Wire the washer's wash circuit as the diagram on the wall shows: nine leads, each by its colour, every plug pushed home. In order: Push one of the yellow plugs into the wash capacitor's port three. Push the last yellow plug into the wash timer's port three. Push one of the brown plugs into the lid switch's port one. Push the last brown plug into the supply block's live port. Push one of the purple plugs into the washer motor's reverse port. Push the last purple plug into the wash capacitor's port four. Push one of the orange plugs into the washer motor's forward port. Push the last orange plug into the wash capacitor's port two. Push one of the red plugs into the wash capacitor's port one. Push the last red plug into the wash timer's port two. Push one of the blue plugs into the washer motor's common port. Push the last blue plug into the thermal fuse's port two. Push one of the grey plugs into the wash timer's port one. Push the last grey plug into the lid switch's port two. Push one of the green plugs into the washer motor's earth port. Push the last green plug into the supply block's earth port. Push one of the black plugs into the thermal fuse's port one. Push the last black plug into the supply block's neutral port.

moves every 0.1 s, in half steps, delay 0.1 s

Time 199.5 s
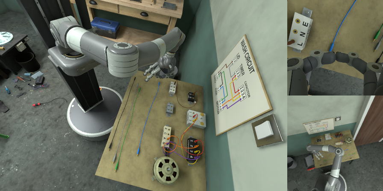C557 R548671395494598480401491489000t500487655i530612666m500510659r470614666e492582334

R496534542470498492500t500496501m500504501e551484582
R497524521479498494500i500504497m500501500r500503497e532496553
Ri500501499e511500517
R499500498t500501501m500499500
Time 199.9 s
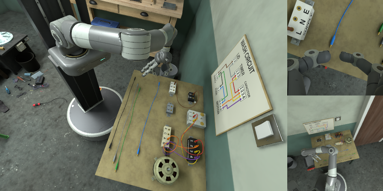C557 R547676403499592462401494488017t500479657i530625657m500519660r470624657e501578349

hold
Rt500501500i500502498
R499500503t500501500m500499500
R499514485508502503500
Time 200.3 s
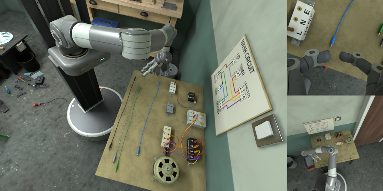C557 R547676403499593462401495488015t500479658i530623659m500518660r470624657e501578349

R501540457523504507500
R502554441529506510500e457574412
R502552450524506508500e461572430
R500546473515504504500e475556459
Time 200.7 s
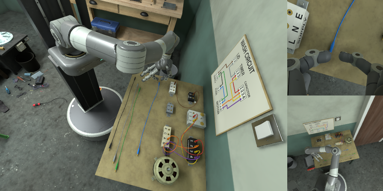C557 R547685394493597477401490491014t500480658i530623659m500518660r470624657e494591334

R500540491507500501500e493540486
R499528498
R499512498
R497506499
